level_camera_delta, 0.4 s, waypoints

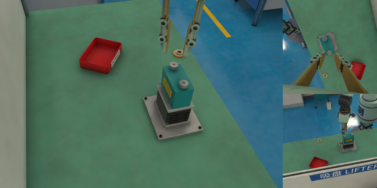R 113 471 634, 0 100 0, -98 0 21, 44. Base. Camera 732, 3 73 68, 100 -3 0

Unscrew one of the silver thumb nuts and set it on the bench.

R501503501500501500500 B499500500
